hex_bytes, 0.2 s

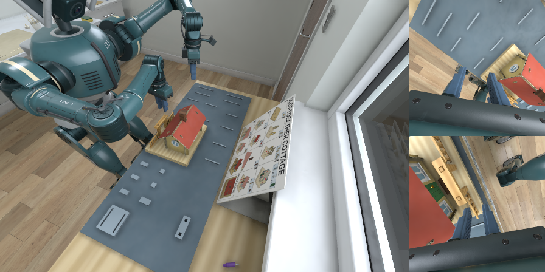R -161 556 636, 4 100 -1, -83 4 55, 22. L -29 448 751, 1 100 -2, 11 -2 -99, 42. Base. Camera 679, 4 76 65, 100 -5 0

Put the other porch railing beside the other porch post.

90982077C8077ECB46CCC8008008008008008009EE800800800
